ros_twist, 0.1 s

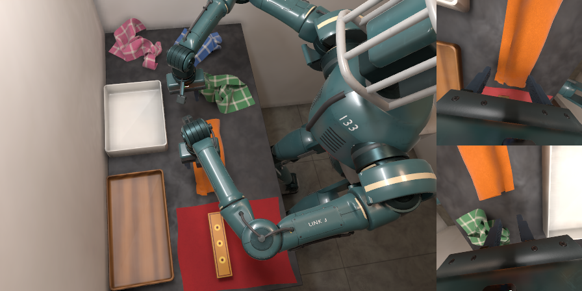R 454 -229 116, -11 -1 -99, 99 0 -11, 33. L 443 -7 95, -9 0 -100, -100 -1 9, 76. Camera 511 372 1063, -12 -40 -91, -99 15 6

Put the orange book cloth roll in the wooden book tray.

right_twist: {linear: {x: -0.009, y: -0.056, z: 0.030}, angular: {x: 0.02, y: -0.13, z: 0.00}}
right_gripper: {position: 0.033}
left_twist: {linear: {x: -0.023, y: -0.024, z: 0.020}, angular: {x: 0.00, y: -0.17, z: 0.00}}
left_gripper: {position: 0.080}
